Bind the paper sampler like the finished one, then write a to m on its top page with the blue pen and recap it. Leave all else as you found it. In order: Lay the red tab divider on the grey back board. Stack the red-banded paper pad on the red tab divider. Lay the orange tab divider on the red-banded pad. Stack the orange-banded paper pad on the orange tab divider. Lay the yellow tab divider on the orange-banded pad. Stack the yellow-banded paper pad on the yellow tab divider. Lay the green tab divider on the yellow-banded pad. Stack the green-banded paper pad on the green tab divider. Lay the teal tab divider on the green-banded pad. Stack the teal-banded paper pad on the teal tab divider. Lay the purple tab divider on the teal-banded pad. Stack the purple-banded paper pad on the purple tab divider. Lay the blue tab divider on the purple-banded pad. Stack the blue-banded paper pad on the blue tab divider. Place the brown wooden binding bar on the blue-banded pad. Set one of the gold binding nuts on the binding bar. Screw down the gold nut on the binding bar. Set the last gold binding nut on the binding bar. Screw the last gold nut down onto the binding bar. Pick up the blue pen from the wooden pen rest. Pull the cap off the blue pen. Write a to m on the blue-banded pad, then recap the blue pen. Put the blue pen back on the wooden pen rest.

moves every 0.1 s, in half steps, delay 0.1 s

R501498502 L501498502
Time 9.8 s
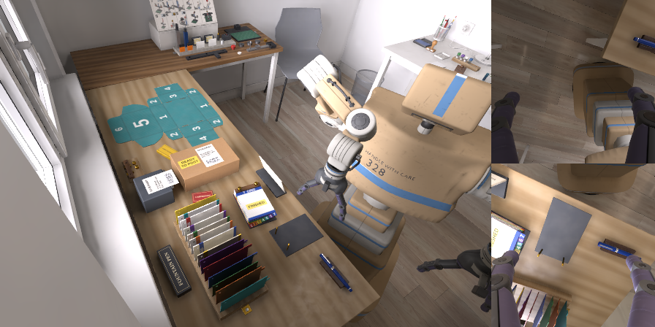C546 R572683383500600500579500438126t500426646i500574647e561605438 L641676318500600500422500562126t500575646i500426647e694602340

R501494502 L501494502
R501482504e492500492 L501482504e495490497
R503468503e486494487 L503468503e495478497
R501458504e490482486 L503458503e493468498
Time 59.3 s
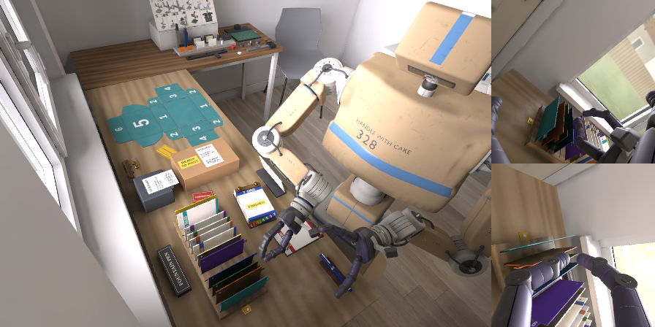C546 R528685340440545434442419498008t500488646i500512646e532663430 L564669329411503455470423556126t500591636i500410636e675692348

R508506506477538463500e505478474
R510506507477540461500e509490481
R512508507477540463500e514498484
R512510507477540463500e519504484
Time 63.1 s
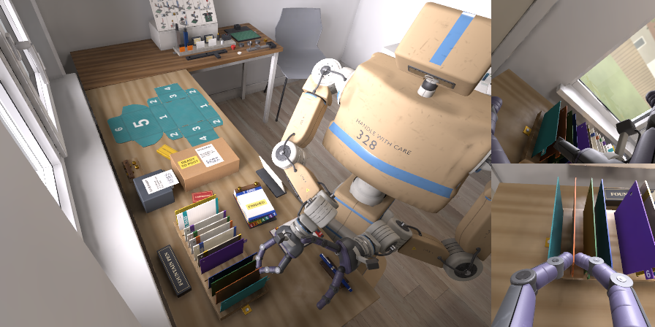C546 R527704340439570464449500586000t500493646i500508647e550670421 L553673323411503455470423556126t500591636i500410636e667690345

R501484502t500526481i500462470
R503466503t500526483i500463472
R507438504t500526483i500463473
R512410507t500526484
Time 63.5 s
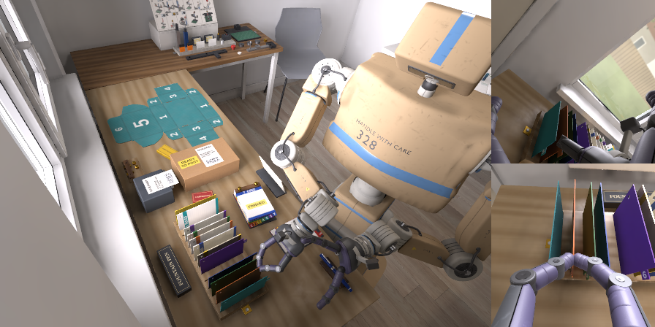C546 R527701341439570464449500586000t500494645i500506645e548668420 L553673323411503455470423556126t500591636i500410636e667690345

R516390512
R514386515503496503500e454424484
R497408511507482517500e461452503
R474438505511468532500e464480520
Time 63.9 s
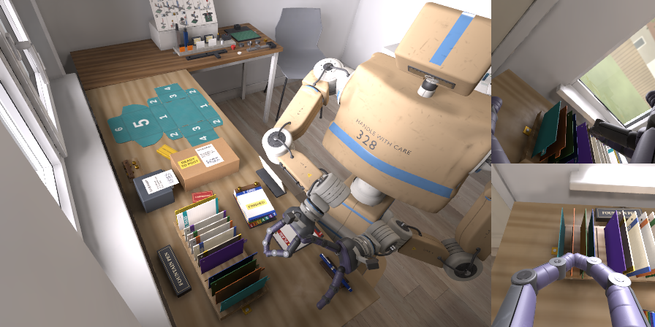C546 R530677342438569462446498584000t500496644i500505645e535649416 L553673323411503455470423556126t500591636i500410636e667690345

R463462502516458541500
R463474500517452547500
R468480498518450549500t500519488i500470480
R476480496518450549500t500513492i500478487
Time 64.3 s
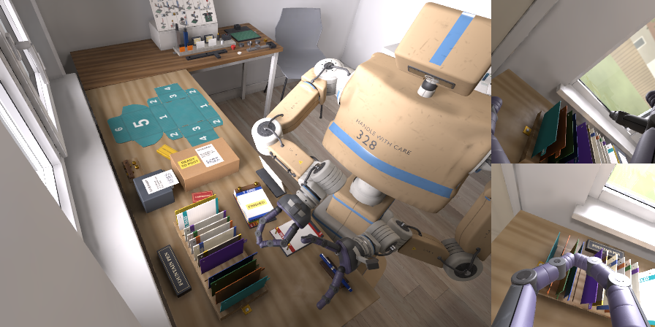C546 R523670342433555451429473565000t500496644i500505645e529649422 L553673323411503455470423556126t500591636i500410636e667690345

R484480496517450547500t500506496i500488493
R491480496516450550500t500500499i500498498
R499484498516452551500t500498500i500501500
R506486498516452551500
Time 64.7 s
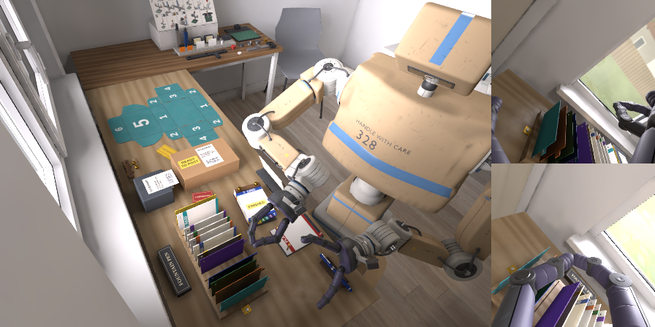C546 R519666340438539432427439531000t500494644i500506645e523654434 L553673323411503455470423556126t500591636i500410636e667690344

R510490499517454553500
R513494501518454555500t500498501i500501501
R516498504517456553500t500499501i500500501
R516502506518458555500
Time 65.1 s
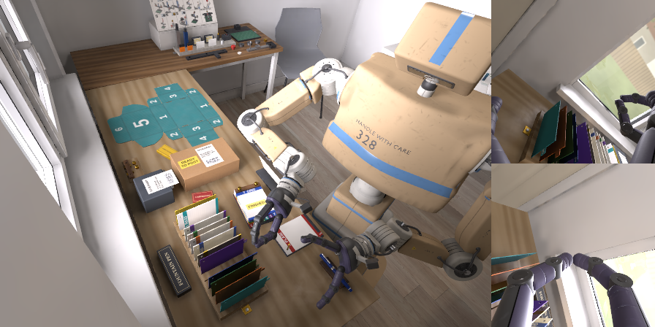C546 R521663339453525415458409496000t500491645i500507646e518659449 L552673323411503455470423556126t500591636i500410636e667690344

R519504507516460558500t500501500i500499500
R517504510514460558500t500502500i500498500
R518504514512462559500t500503500
R521504515512464559500t500504498i500491496
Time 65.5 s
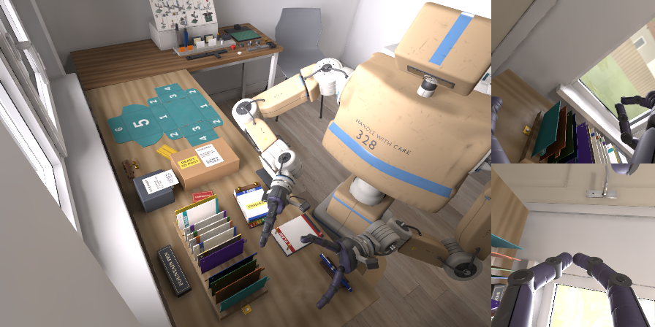C546 R524664341471519406504402479000t500492646i500507647e514653458 L552673323411503455470423556126t500591636i500410636e667690344

R523506514511464563500t500516491i500475485
R524506512509464562500t500519489i500470481
R529504508507464562500t500512494i500481489e487472514
R535504505506466565500t500504498i500491496e490474503
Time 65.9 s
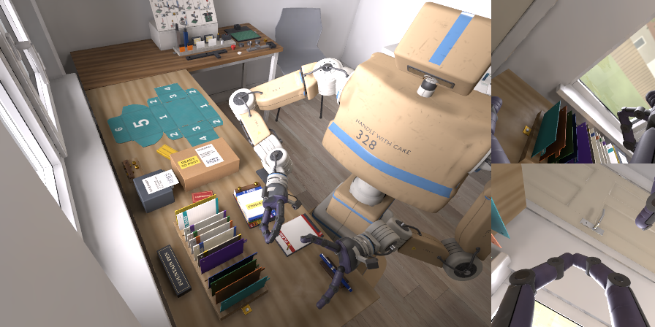C546 R530666343488516402553418480000t500494644i500504645e511648463 L552673323411503455470423556126t500591636i500410636e667690345

R539502499502468566500t500499500i500499499
R544500494501468564500t500499499
R542498488500472554500t500499499i500499499
R536496488499478540500i500498499
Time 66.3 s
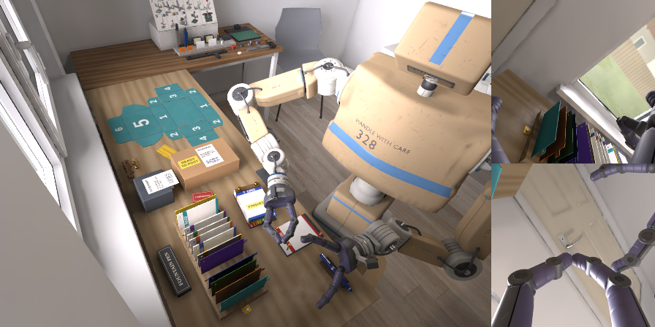C546 R537667343503515401586449494000t500491645i500505646e510646462 L552673323411503455469423556126t500591636i500410636e667690345

R523496494500486523500t500501500
Rt500511495i500484491
Rt500521488i500470480
Rt500523486i500468476
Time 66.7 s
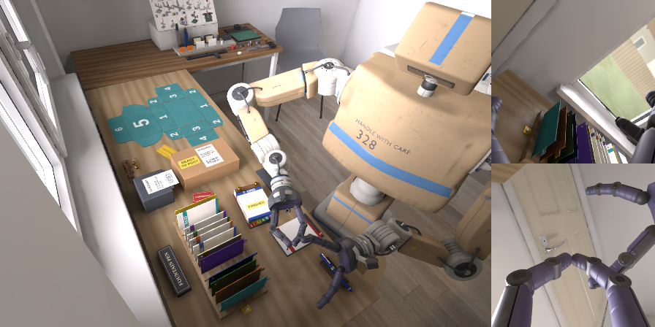C546 R542667342511517402594466504000t500492644i500504645e510644460 L552673323411503455469423556126t500591636i500410636e667690345

Rt500516491i500476484
Rt500509495i500485491
Rt500502498i500495497
R502498499t500497501i500502501
Rt500497501i500502501
hold
